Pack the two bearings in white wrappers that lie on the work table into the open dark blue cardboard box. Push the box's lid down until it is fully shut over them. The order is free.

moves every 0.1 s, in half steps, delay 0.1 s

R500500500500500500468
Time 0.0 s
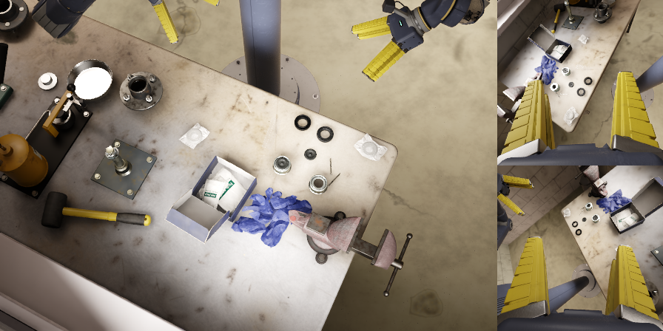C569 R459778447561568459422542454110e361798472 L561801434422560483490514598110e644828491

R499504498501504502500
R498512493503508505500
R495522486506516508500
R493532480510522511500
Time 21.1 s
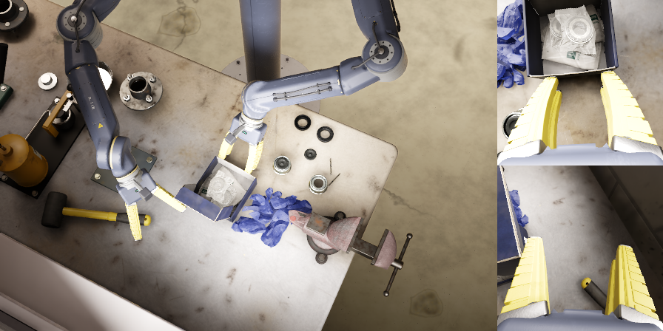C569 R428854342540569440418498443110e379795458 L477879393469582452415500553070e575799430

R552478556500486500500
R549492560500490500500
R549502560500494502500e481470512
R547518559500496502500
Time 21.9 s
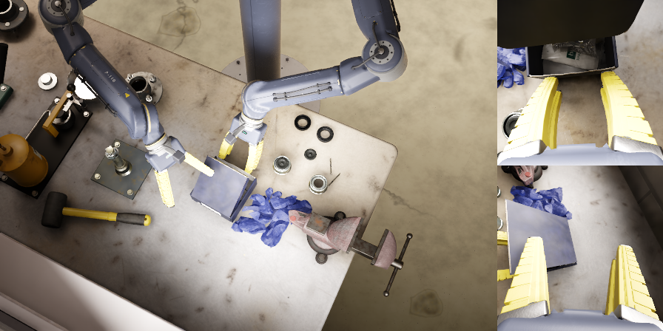C569 R447855365544569443424495435110e370786463 L477879393469582452415500553070e575799430

R517552525
R511542515
R506534510
R503530505
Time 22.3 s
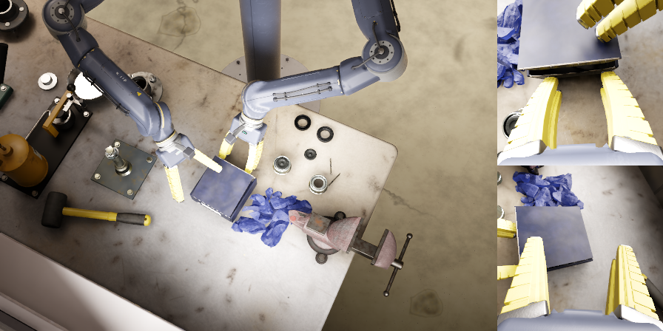C569 R451865371544569443424495435110e370793464 L477879393469582452415500553070e575799430

R503528505e504514499
R501518502
hold
hold
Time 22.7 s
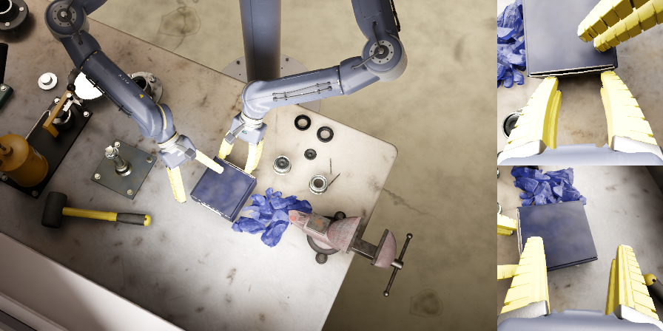C569 R452869372545569443424496435110e371796464 L477878393469582451415500553070e575799430

hold
R499496506 L508490510
R493476511 L515476522500500500540
R485448517 L521450532
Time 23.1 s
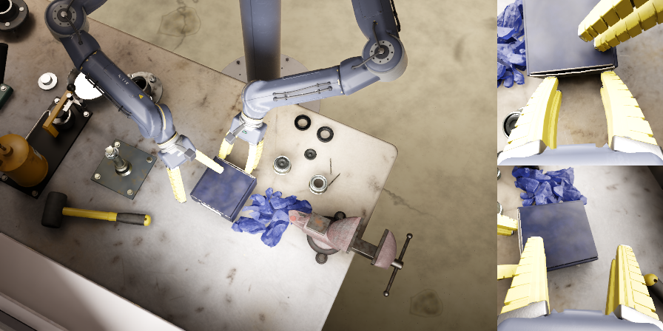C569 R452869372545570444424497435110e370795464 L478878394469582452415500553070e576798430

R477428525 L522430534
R470426538e455448532 L519418532e527436500
R466434545e453450538 L516416527e520432501
R470450538 L510430519e514444501
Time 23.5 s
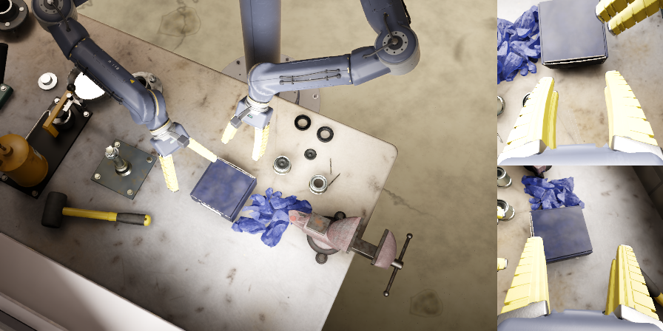C569 R447856378544569443424495435110e363787469 L482865401469582451415500553089e582789430

R481466528 L507452512
R490484514 L505476505
hold
hold
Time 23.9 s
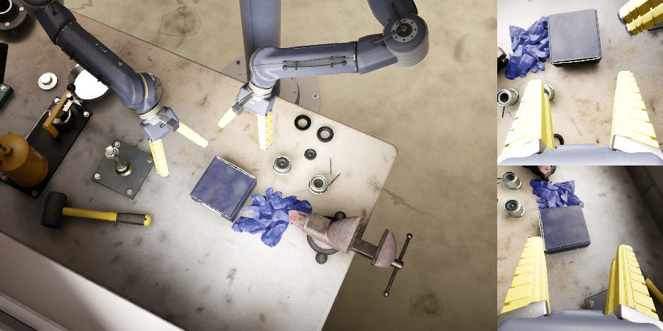C569 R443848384544569443424495435110e357782474 L484854404469582451415500553110e585781431

hold
hold
hold
hold
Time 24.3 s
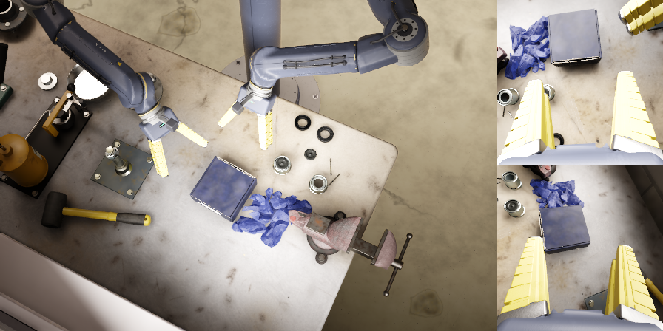C569 R443848384544569443424495435110e357782474 L484854404469582451415500553110e585781431

hold
hold
hold
hold
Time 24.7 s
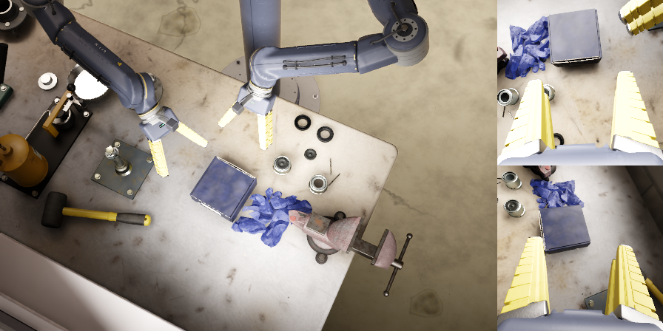C569 R443848384544569443424495435110e357782474 L484854404469582451415500553110e585781431

done
